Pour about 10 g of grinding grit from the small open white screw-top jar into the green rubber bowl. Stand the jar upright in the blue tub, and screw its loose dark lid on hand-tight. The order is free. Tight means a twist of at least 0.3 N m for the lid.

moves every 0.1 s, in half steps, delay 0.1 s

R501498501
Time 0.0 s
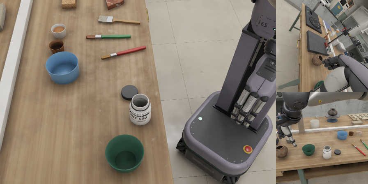C553 R560624340500600500435500424081t513490603i518589604m503590605r489590602e556580432

R492508514499502499500
R474520536496506499500
R451536561491512497500
R436546583487518496500
R425554597483524495500
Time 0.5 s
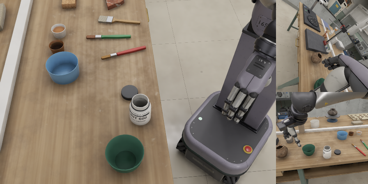C553 R554628347501600496431498427081t513490603i518589604m503590605r489590602e551577440

R419562606480526495500
R418566610479530493500e456484605
R417568611477532492500
R417570611476536490500
R418570610473538490500
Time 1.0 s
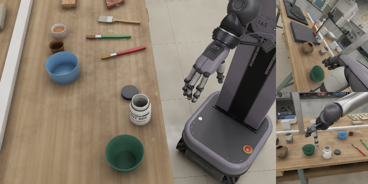C553 R537641368503598480418491444081t513490603i518589604m503590605r489590602e542575460

R421572607473540490500
R422570603470540491500
R426570596470542491500
R430568589469542489500
R435566581470542491500e443568570
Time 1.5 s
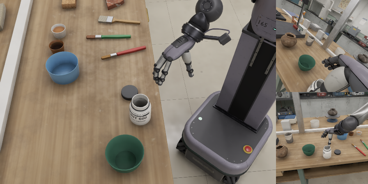C553 R521655388501592460405489470081t513490603i518589604m503590605r489590602e533581477

R439566574470542491500
R443564567470542491500
R446564559470542491500
R450564549470542491500
R454564539470542491500
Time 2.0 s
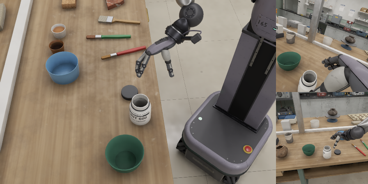C553 R509668401494582443400493501081t513490603i518589604m503590605r489590602e523596488

R464562523470540491500
R472560509473538493500
R483546497480528495500
R491528494489518497500
hold
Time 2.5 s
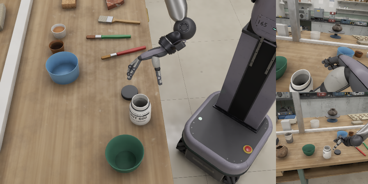C553 R503678403483572433403500524081t513490603i518589604m503590605r489590602e518605486

hold
hold
hold
hold
hold
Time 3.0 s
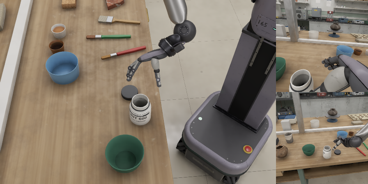C553 R503678403482572433403500525081t513490603i518589604m503590605r489590602e518606485

R503496497
hold
hold
hold
R503502497
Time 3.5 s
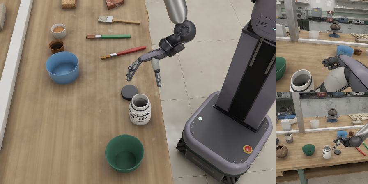C553 R503678403482572433403500525081t513490603i518589604m503590605r489590602e518605485

R501518484
R500538469
R495554456
R494564449
R492562453
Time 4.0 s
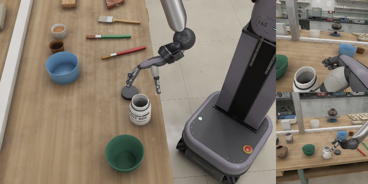C553 R502685397482572433403500525081t513490603i518589604m503590605r489590602e516608475

R494556458t500504501i500496501m500496500r500496500
R495546468i500495501m500495500r500495500
R497536475i500494501m500495500r500495500
R500522483t500506500i500495500m500495500r500495500
Rt500506500i500495500m500495500r500495500
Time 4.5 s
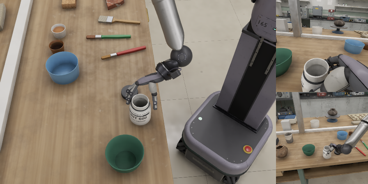C553 R500694391482572433403500525078t513494604i518583606m503585605r490585602e515612465

Rt500505500i500496500m500495500r500495500
Rt500505500i500495500m500495500r500495500
Rt500501500i500501500m500495500r500495500
Rt500506501i500498500m500499500r500495500
Rt500518501i500492501m500497500
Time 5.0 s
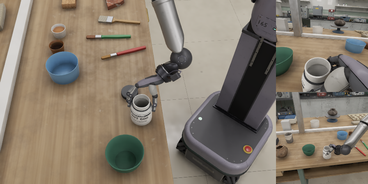C553 R500695390482572433403500525068t513499604i518579605m503579605r490576602e515613464

Rt501529499i500485501m500493500
Rt501531497i499483500m500491500r500496500
Rm500490500r500495500
Ri499482500
hold
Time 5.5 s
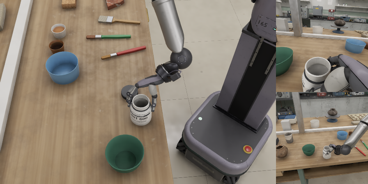C553 R500695390482572433403500525064t513502605i517578606m503579605r489574602e515613464

R500484500
R500460497
R500434492497504494500
R501416484494510483500e509460537
R501412476491514472500
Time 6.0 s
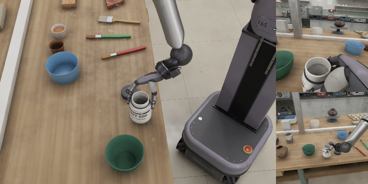C553 R500687389483572432404503527064t513502605i517578606m503579605r489574602e516609467

R498420470487518462500
R498434465485518458500
R497446460484518456500
R498456456481518456500
R497464455481518456500
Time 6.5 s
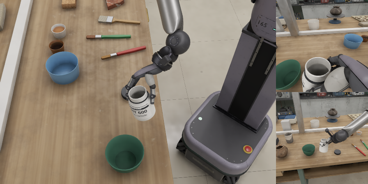C553 R500675382494568427412531537064t513502605i517578606m503579605r489574602e518604471

R497472452480518458500
R497478452478518456500
R498482451477516458500t499529497m501491499
R496486449477518458500
R498490448475518459500
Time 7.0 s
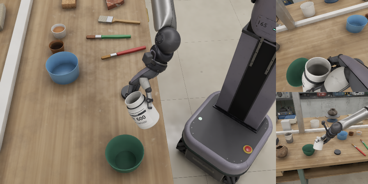C553 R499670372503557418431561540064t512502605i517578606m503579605r489574602e517605468

R498494448475518459500
R498496448474516461500
R498498448471516461500
R498502448471516461500
R499504446470518462500
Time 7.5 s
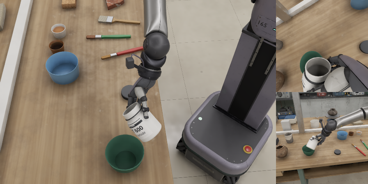C553 R498669361506540409455583533064t512502605i518578606m503579605r489575602e516610464

R499506446470516462500
R499508446468516464500
R498510448468516464500
R498512448467516465500t502529497
R499514449467516465500
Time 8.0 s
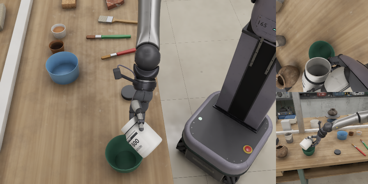C553 R497671350503518402481597517064t512502605i518578606m503579605r489575602e515618459

R501516450464514465500
R502520458466510467500
R501520465467506468500
R500518477474504475500
hold
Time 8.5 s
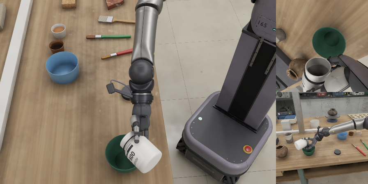C553 R497674342498496400505600496064t512502605i518578606m503579605r489575602e515631456

hold
hold
R503498500
hold
Rt502530497
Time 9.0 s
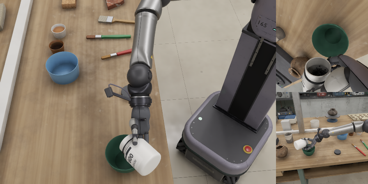C553 R496675341497493400507599493064t513502605i518578606m503579605r489575602e515634456

hold
hold
R504498501
hold
R504496501
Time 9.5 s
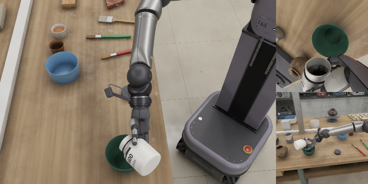C553 R496675341498493400507599493064t513502605i518578606m503579605r489574602e515634456

R504496501
hold
hold
hold
R501496501486500489500
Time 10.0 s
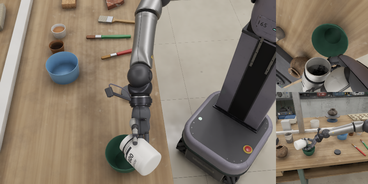C553 R497675342498493400507599493064t513502605i518578606m503579605r489574602e515634456

R500496503474500478500
R499498504466500469500
R499498504461500465500
R497500506460500464500
R496500507460500464500
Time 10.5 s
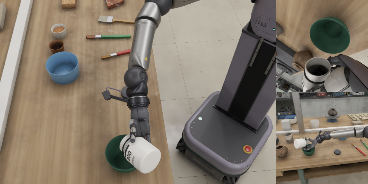C553 R496674342495474404526593473064t513502605i518578606m503579605r489574602e516649460

R493498510460500464500
R492496511461500465500
R492496511467502471500
R494496509474502478500
R497496506
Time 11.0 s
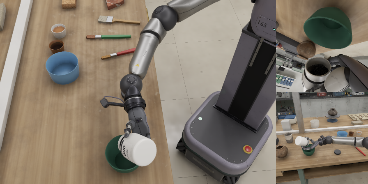C553 R494673344486454412545576453064t514502605i518578606m503579605r489574602e523664461

hold
hold
hold
hold
hold
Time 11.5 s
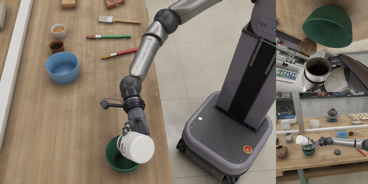C553 R494673344485451414547573450064t514502605i518578606m503579605r489574602e524666461

R507498496510500510500
R511498491520500520500
R513498490529500528500
R511498491533500532500
R507496496536500532500
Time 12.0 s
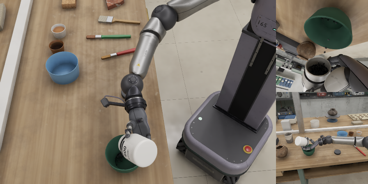C553 R496674343490461408537584460064t514502605i518578606m503579605r489574602e520659461

R503496500536500532500
R500496503536500532500
R499496504533500532500
R500498503533500532500
R501500501532500531500
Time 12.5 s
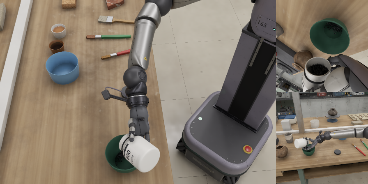C553 R496674342497482402517597482064t514502605i518578606m503579605r489574602e515643460

R500500500524500524500
hold
hold
hold
hold
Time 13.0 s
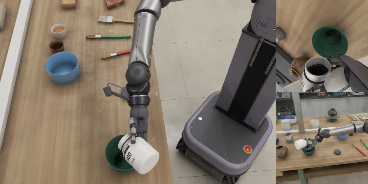C553 R495675343498492400507599492064t514502605i518578606m503579605r489574602e515635457

hold
hold
hold
hold
R497488517509500508500e496466507
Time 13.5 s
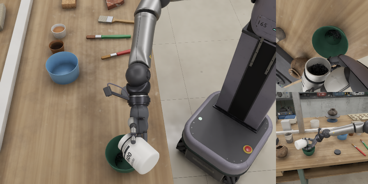C553 R496675342498492400507599492064t514502605i518578606m503579605r489574602e515635457

R491480535519500518500
R480472558527496527500
R470474574532492531500
R466478584534486533500
R463480587533482535500
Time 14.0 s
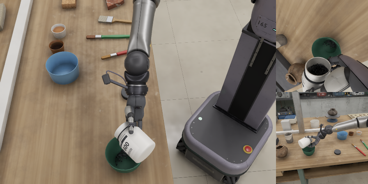C553 R491672353501509400491599509064t514502605i518578606m503579605r489574602e513625463

R464482588533480535500
R463486590532480536500
R466488590530480538500
R466490590529480539500
R464492588529478539500
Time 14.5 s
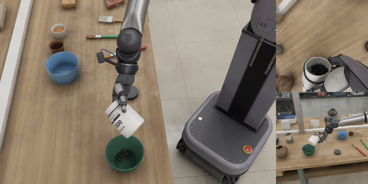C553 R484670371510531406464590526064t514502605i518578606m503579605r489574602e513620475

R466494587527478541500
R467496585526478539500
R469498584525478541500
R469500581523478542500
R469504581522478544500
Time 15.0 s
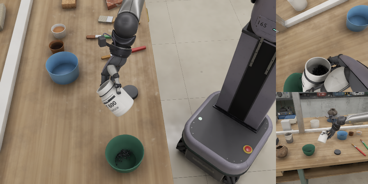C553 R477670388512551415437570533064t514502605i518578606m503579605r489574602e514618487

R470504577520478542500
R471508575519478544500
R473510574518478542500
R474512572516476544500
R475518568515476545500
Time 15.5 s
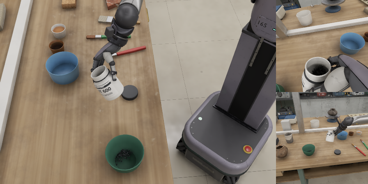C553 R471672402508563423417547530064t514502605i518578606m503579605r489574602e517621496

R478520565513476546500
R480528561512478545500
R481532557509478545500
R484540548508478544500
R486546540506480540500
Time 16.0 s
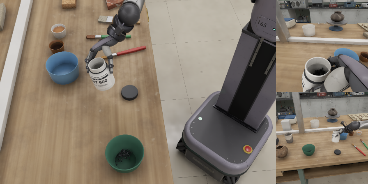C553 R466679416497571429402514517064t514502605i518578606m503579605r489574602e522629509

R492554528505484530500
R495558520503488517500
R499556510
R501548504
R501538501
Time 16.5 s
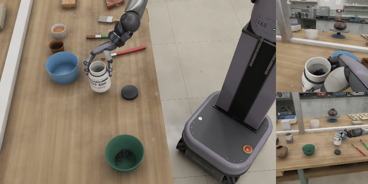C553 R464690420494572431400501509064t514502605i518578606m503579605r489574602e522631510

R501530501
R503524500
R501518499
R503512500
R501504499500500503500
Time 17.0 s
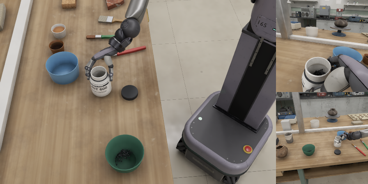C553 R464695420494572431400501509064t514502605i518578606m503579605r489574602e521631509

hold
hold
R503500500500500500500
hold
hold
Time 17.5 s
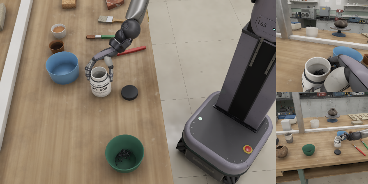C553 R464695420493572430400500509064t514502605i518578606m503579605r489574602e521631508

Rt500523498i500487500m500493500r500497500
R500498500t500508500i500496500m500498500r500499500
Rt500499500i500501500m500501500r500501500
Rt500498500i500502500m500502500r500502500
Rt500497500i500503500m500503500r500504500
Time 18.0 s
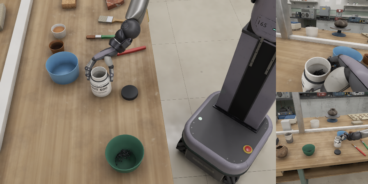C553 R464695420493572430400500509069t514499605i518580605m503580605r489575602e521631508

Rt500497500i500504500m500504500r500505500
Rt500495500i500504500m500505500r500509500
Rt499496500i500503500r500508500
hold
hold
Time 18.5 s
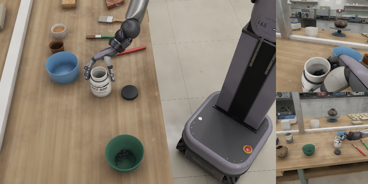C553 R464695420493572430400500509080t513493604i518585605m503586605r489586602e521631508

hold
hold
R501496499
R503478500
R503456503
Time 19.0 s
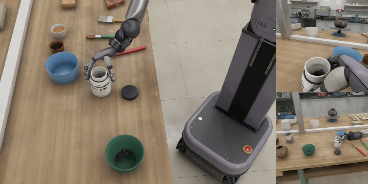C553 R464695420494572430400500509080t513494604i518585605m503586605r489586602e521631509

R503430511
R503412523
R506402540
R508406552e550532563
R508432544
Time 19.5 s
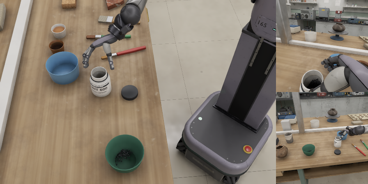C553 R465679426493571430400500510080t513493604i518585605m503586605r489586602e528635518

hold
R503486508
R501494501
hold
hold
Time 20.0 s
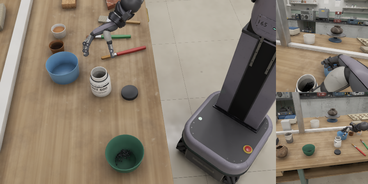C553 R465674429493572430400500509080t513493604i518585605m503586605r489586602e531636521

hold
hold
R500500497
R499500496
hold
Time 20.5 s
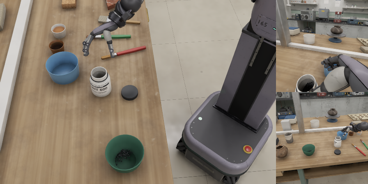C553 R465674429493571430400500509080t513493604i518585605m503586605r489586602e531636521

hold
hold
hold
R501498496501498501500
R504498482502492507500
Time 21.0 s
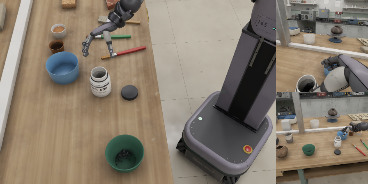C553 R465674429493572430400500509080t513493604i518585605m503586605r489586602e531636521

R509496453503478517500
R520496419506460528500
R537494385510440544500
R558498366515420554500
R582508362522402561500
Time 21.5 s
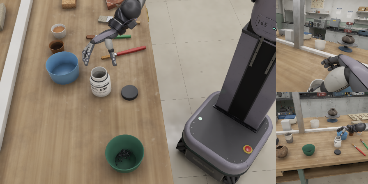C553 R469673413498574433404480481080t513493604i518585605m503586605r489586602e524631514

R600524380532388565500e456414407
R609538416542378563500
R603552466553376560500
R585560519564380554500
R557556561567396543500e507394424
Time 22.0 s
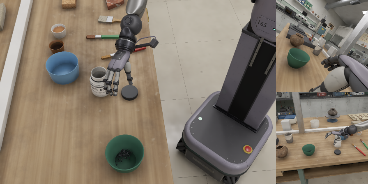C553 R489682398508591460461466414080t513493604i518585605m503586605r489586602e518613495

R531544583566416533500e515408436
R511530589560436525500e518428450
R501516574545456516500e515448462
R499506547528476508500
hold
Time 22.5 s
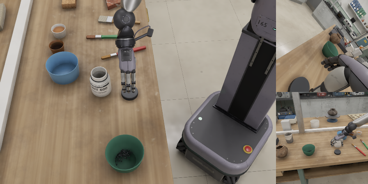C553 R492688414501600498507498400080t513493604i518585605m503586605r489586602e521599486

R502500507506496503500
hold
hold
R503498500500500500500
R501504499t500501500i500499500m500499500r500499500
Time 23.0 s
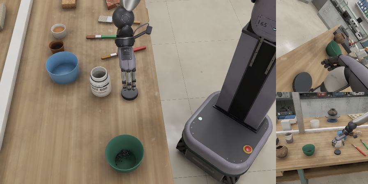C553 R492688415500600500509500400080t513493604i518585605m503586605r489586602e521598485

R499524501
R497548503
R497566503
R499572501
R500566500
